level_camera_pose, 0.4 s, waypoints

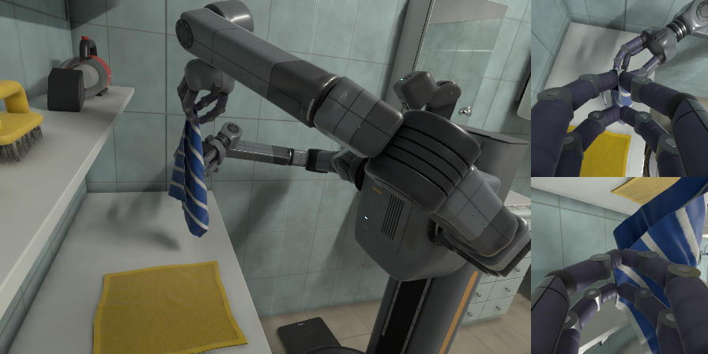R -217 357 930, -42 31 -85, 89 0 -45, 0, tips 22 -4 176, 22 9 177, -22 6 177, -22 -11 178. L -161 140 807, -31 75 59, 88 0 47, 0, tips 22 7 177, 22 -11 177, -22 -5 177, -22 7 177. Camera 1445, 4 35 94, 99 -11 0
R446589483458531415589500455000t500500500i500500500m500500500r500500500 L460535452469575559588500547000t500500500i500500500m500500500r500500500

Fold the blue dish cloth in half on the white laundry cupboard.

R442580493453540421586500449000t500527484i500462476m500462476r500540476 L459536451468575558587500549000t500472483i500541475m500538476r500463477
